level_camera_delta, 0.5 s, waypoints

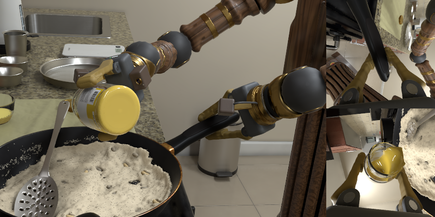R -80 247 630, -25 11 -96, 37 93 1, 73. L 112 328 781, -59 57 57, -42 -82 38, 18. Camera 415, 2 36 93, 100 -7 0

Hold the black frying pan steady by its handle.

R501506502510499509490 L500500499499500499482
